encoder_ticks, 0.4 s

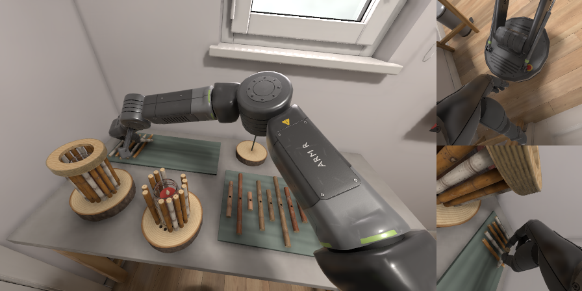R joints 117 6 -116 70 79 -37 6, 680 46 893, 45 -25 -86, 48 88 0, 2, tips 15 35 124, 16 60 125, 6 44 72, -9 41 64, -21 40 57. L joints 12 62 -43 138 51 -85 -54, 220 263 639, 16 45 -88, 38 79 48, 96, tips 15 12 123, 21 -106 124, 4 -106 125, -13 -107 122, -28 -104 102. Torso joints 180. Base. Head -24 32. Camera 159 -35 1270, 67 -35 -65, -40 -91 7
3376,2117,731,2839,2951,1622,2113,2,15,35,124,16,60,125,6,44,72,-9,41,64,-21,40,57,2185,2751,1560,3615,2623,1078,1433,96,15,12,123,21,-106,124,4,-106,125,-13,-107,122,-28,-104,102,180,0,0,2048,1772,2412

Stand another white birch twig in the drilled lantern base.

3388,2114,724,2856,2820,1605,2173,0,15,37,124,16,59,124,6,44,72,-10,41,64,-21,40,58,2185,2750,1560,3614,2623,1078,1433,96,15,12,123,21,-106,124,4,-106,125,-13,-107,122,-28,-104,102,181,0,0,2048,1772,2412
